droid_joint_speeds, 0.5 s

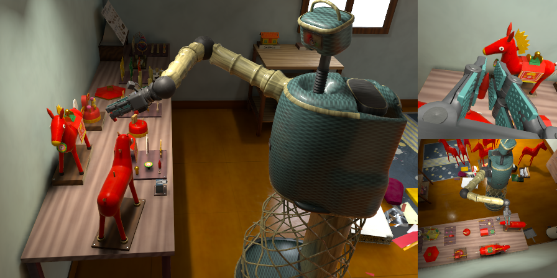R joints 106 30 86 111 42 75 91, 841 43 434, 88 10 -46, 5 -99 -11, 15. Torso joints 601. Base. Camera 408 1312 1153, 3 -84 -54, -100 -7 4

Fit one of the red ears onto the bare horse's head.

[-0.05, -0.02, -0.08, 0.07, -0.21, -0.08, 0.00, 0.92, 0.000, 0.000, 0.000, 0.000]
